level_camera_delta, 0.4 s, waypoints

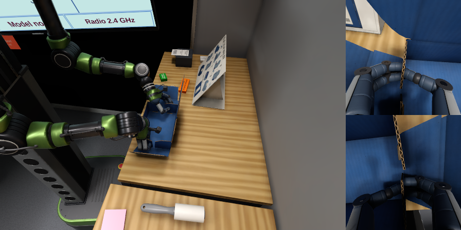R -109 727 492, 14 99 -2, -15 0 -99, 0, tips 0 -7 128, 12 7 130, -12 7 129. L -12 721 707, 67 74 -10, -16 1 -99, 0, tips 0 5 127, 12 -8 129, -12 -9 130. Base. Camera 750, 0 73 68, 100 0 0

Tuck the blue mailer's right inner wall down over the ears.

R500502500500500501500t500517487i500487492m500487492 L498512500497500482500t500485489i500515492m500515490 B500500500
